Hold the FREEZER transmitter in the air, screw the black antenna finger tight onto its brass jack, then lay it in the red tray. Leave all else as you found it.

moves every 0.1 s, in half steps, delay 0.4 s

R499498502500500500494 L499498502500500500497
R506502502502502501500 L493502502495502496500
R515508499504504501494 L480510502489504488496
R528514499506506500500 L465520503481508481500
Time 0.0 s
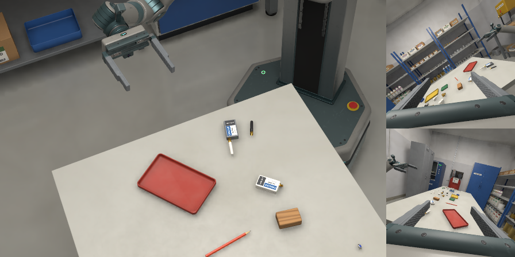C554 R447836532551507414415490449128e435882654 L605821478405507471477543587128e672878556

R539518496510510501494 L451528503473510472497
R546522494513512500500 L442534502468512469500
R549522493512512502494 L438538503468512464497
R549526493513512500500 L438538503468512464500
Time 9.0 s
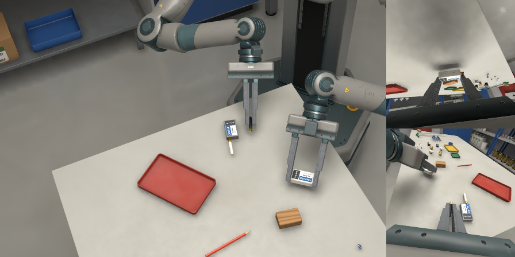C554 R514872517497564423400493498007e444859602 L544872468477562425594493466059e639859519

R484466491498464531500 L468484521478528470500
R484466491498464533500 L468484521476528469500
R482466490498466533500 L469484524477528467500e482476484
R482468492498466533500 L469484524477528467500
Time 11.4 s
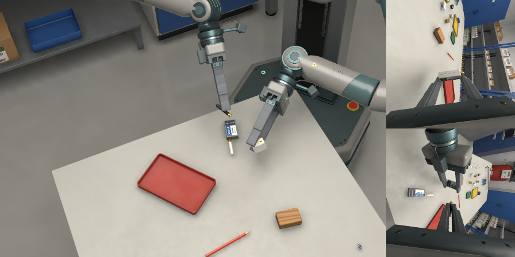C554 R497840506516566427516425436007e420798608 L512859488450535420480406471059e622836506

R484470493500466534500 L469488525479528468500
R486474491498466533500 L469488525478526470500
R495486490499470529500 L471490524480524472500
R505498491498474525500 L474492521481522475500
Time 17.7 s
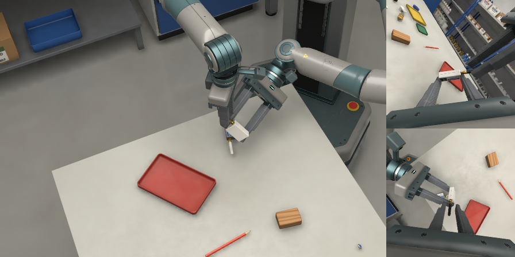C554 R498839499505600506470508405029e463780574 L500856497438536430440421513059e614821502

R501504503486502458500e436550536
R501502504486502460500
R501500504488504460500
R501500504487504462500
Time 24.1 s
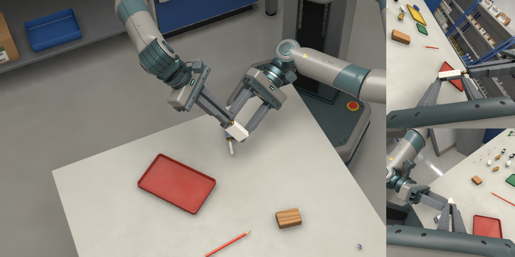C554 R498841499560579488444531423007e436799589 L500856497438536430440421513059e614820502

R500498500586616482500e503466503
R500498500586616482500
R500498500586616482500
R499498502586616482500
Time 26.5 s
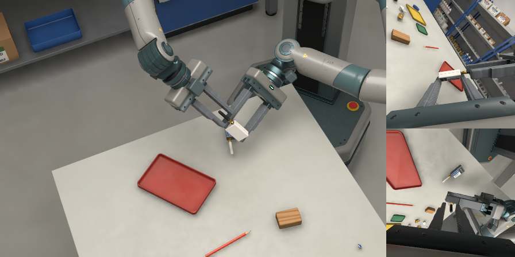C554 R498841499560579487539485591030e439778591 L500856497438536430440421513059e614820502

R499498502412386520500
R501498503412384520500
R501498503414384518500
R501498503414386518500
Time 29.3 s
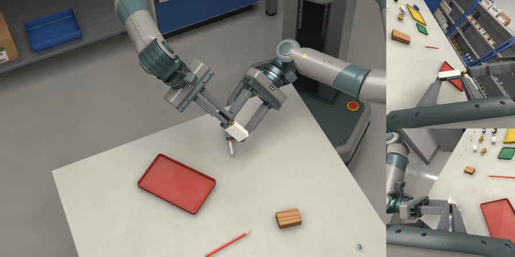C554 R498841499560579488423553465008e436798590 L500856497438536430440421513059e614821502

R499498502586616482500e506464500
R499498502586616482500
R499498502586616482500
R500496500586616482500
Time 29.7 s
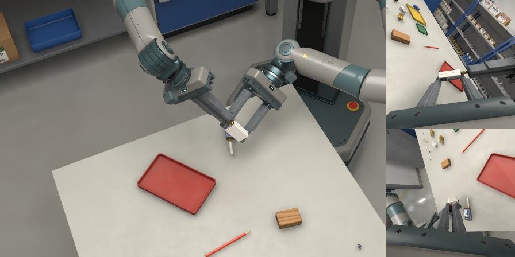C554 R498841499561579488429560536008e436792590 L500856497438536430440421513059e614820502

R499498502588614482500
R500498500588614482500
R499498502586614482500
R499498502586616482500e520454496
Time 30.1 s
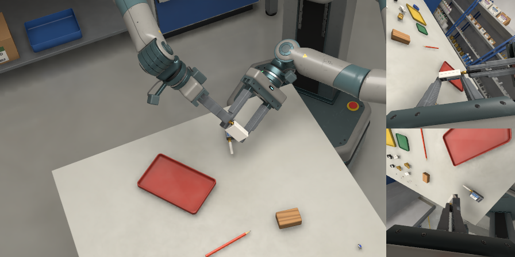C554 R498841499561578487480531593008e436786591 L500856497438536431440421513059e614820502

R499498502581610482500
R499498502559578488500
R499498502532544493500
hold
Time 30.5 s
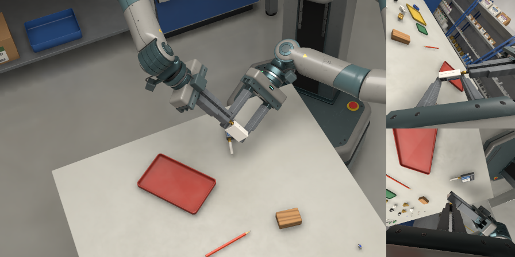C554 R498841499561578487543481588008e438779591 L500856497438536431440421513059e614820502

R499498502
hold
hold
R499498502472462508522
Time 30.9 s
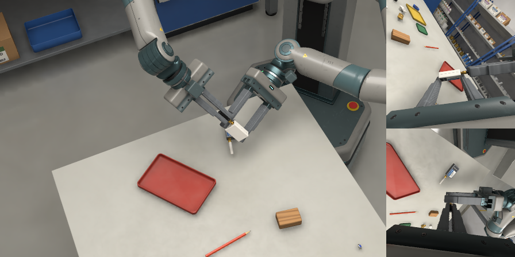C554 R498841499560579487568458561008e440774591 L500856497438536431440421513059e614820502

R499498502445426514500
R499498502423398517500
R501500503416390519500
R501498503412388520500
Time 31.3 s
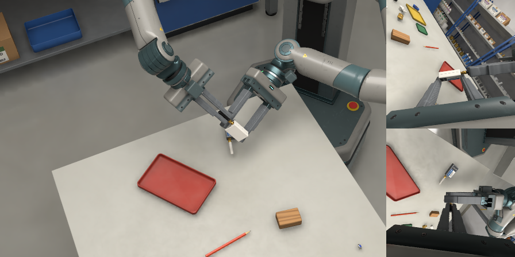C554 R498841499560579487566461564009e440774591 L500856497438536430440421513059e614820502

R501498503412386520500
R501498504412386520500
R501498503413386520500
R501498503413386520500
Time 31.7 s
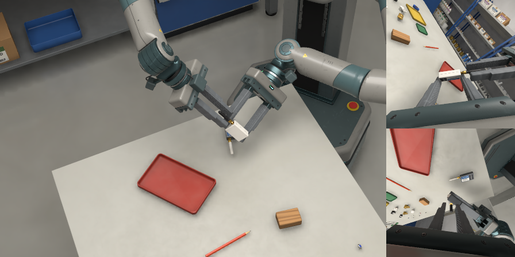C554 R498841499560579487516504599030e438781591 L500856497438536430440421513059e614820502

R501498503413384520500
R501498503414384518500
R499500504414384518500e502538494
R501500503412386518500
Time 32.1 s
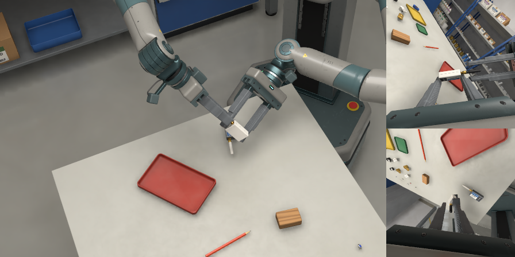C554 R498841499560579487452548574030e436789591 L500856497438536430440421513059e614820502

R499498502412386520500
R501498503412386520500
R501498503413386520500
R501498503413386520500
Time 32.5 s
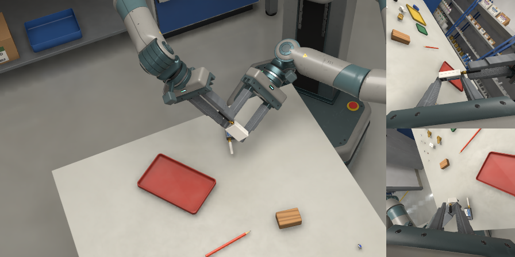C554 R498841499560579488420560500030e436795590 L500855497438536430440421513059e614820502

R501498503413384520500
R501498503413384520500
R501498503413384520500
R499498502414386518500
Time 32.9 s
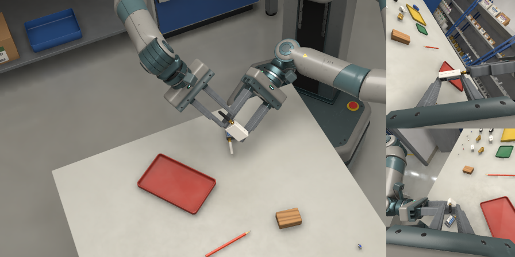C554 R498841499560579487441532426030e436800589 L500856497438536430440421513059e614820502

R499498504423398517470
R499498502468458507500e503506497
R501498503521528494500
R501496503561582486500
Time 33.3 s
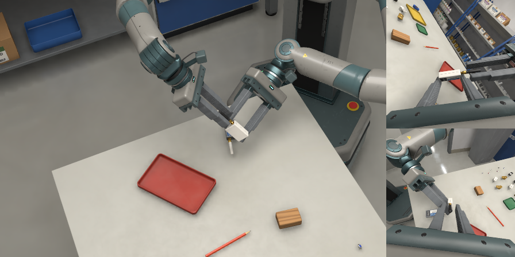C554 R498841499559579487501483401030e436805589 L500856497438536430440421513059e614820502

R501496503580606482500
R501496503586612482500
R501498503587614480500
R502498501587616480500
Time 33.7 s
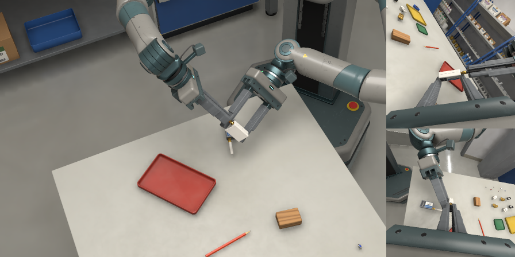C554 R498841499560579487495487401008e436805589 L500856497438536430440421513059e614821502

R500498500586616482500
R499498502586616482500
R499498502586616482500e501466503
R499498502586616482500
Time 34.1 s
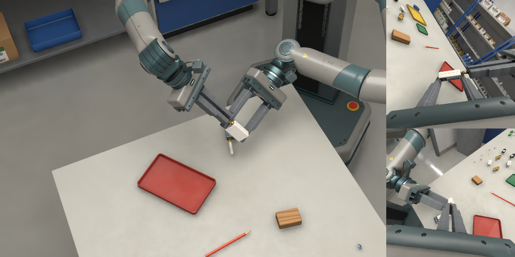C554 R498841499560579488444531423008e436800589 L500856497438536430440421512059e614821502

R500498500586616482500
R500498500586616482500
R500498500586616482500
R500498500586616482500
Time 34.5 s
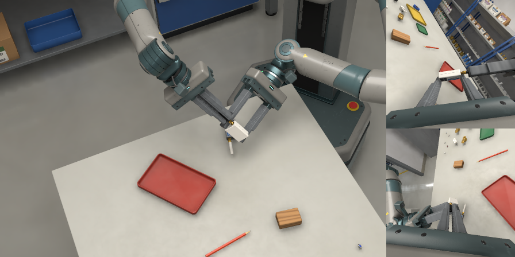C554 R498841499560579488420560496008e436795590 L500856497438536430440421513059e614820502

R499498502586616482500
R499498502586616482500
R499498502586614482500
R499498502586614482500
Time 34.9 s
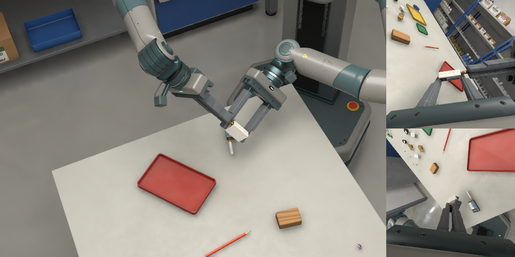C554 R498841499561579488457546578008e436789591 L500856497438536430440421513059e614820502

R499498502588614482500e521454494
R499498502588616482500
R499498502583610483500
R499498502559578488500
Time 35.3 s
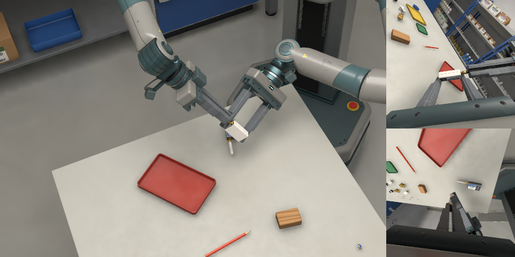C554 R498841499561578487512507599008e437783591 L500856497438536431440421513059e614820502

R499498502532542493500
hold
hold
hold
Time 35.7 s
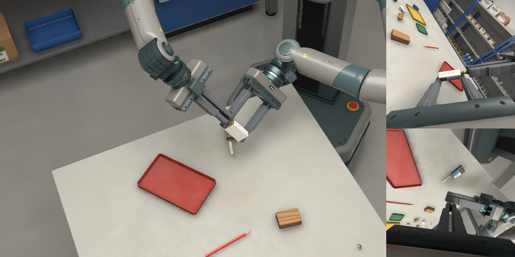C554 R498841499560579487564462567008e440775591 L500856497438536431440421513059e614820502

hold
R499498502472464508522
R499498502443428513500
R501500503423400517500
R501498504416390519500
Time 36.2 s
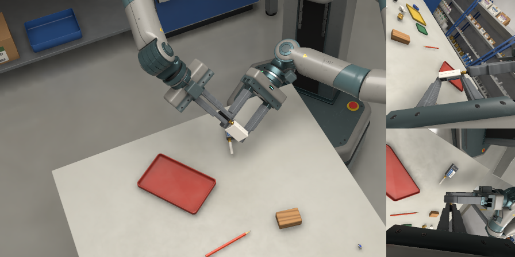C554 R498841499560579487568458561008e440775591 L500856497438536430440421513059e614820502

R501498503413386520500
R501498503412386520500
R501498503412386520500
R499498504413386520500
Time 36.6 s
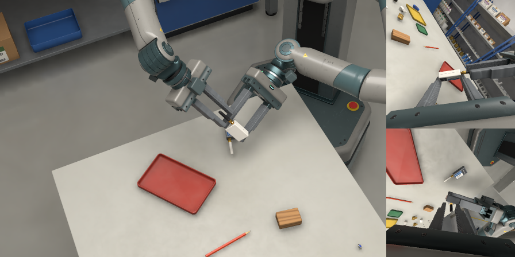C554 R498841499560579487539485591030e438780591 L500856497438536430440421513059e614820502

R499498502413386520500
R501500503413386520500
R501498503412384518500
R501498503412384518500
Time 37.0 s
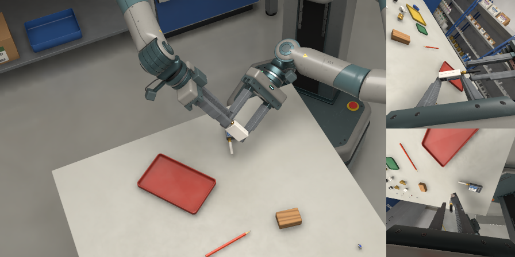C554 R498841499560579487474535590030e436787591 L500856497438536430440421513059e614820502

R499498502413386520500e505530491
R501498503413386520500
R501498503413386520500
R501498503412384518500
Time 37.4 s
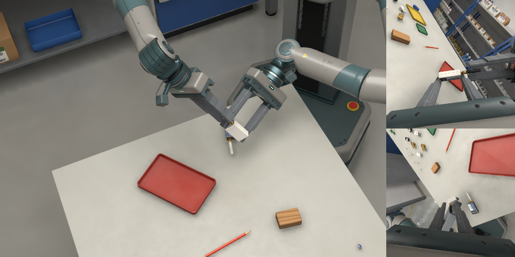C554 R498841499560579487427561530030e435794590 L500856497438536430440421513059e614820502

R501498503412384518500
R499500504412386520500
R499498502413386520500
R499498504422398519470
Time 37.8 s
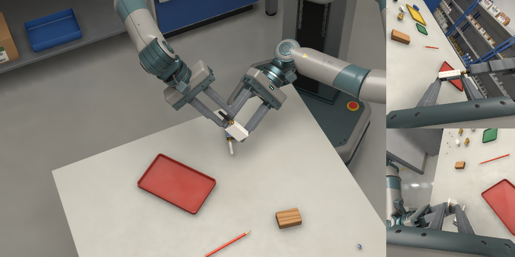C554 R498841499560579487427547450030e436799589 L500856497438536430440421513059e614821502

R501498503468458507500
R501500503523528495500
R501498503561582486500e503480497
R501498503580606482500
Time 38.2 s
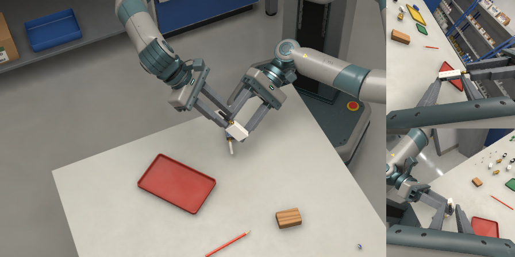C554 R498841499560579487475502403030e436804589 L500856497438536430440421513059e614821502

R501496503584614481500
R501496503587616480500
R499498502587616480500
R500498500587616480500e502468501
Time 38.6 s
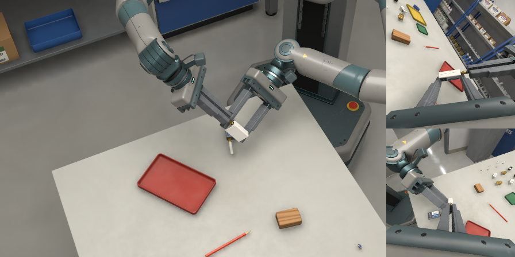C554 R498841499560579487463513408007e436802589 L500856497438536430440421513059e614821502

R500498500586614482500
R500498500586614482500
R502500501586616482500
R500498500586616482500
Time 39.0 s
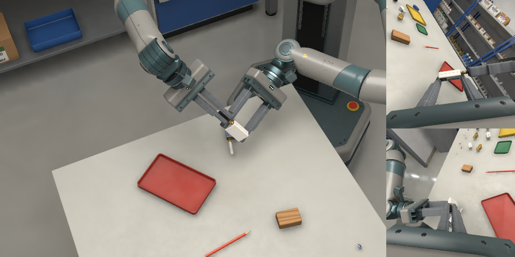C554 R498841499560579488423554465007e436797590 L500856497438536430440421513059e614821502

R499498502586616482500
R499498502586616482500
R499498502585616484500
R500498500588616482500
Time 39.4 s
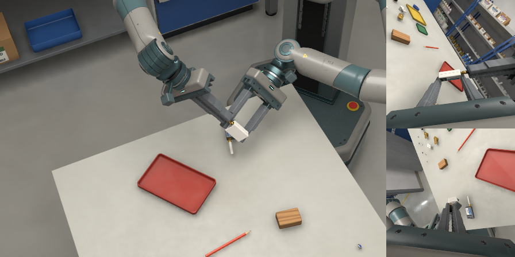C554 R498841499561579488433559546007e436791590 L500856497438536430440421513059e614820502

R500498500588614482500e518456497
R500498500588614482500
R499498502587614484500
R499498502583610485500
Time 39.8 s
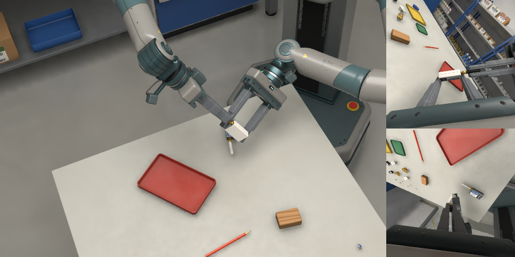C554 R498841499561578487488525596007e436785591 L500856497438536431440421513059e614820502

R499498502558578490500
R499498502532544493500
hold
hold
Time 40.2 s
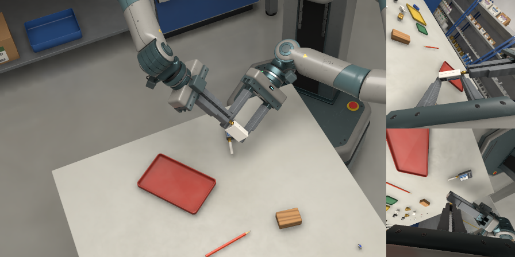C554 R498841499561578487550475583007e439777591 L500856497438536431440421512059e614820502

hold
hold
R499498502472464508523
R499498502445430514500
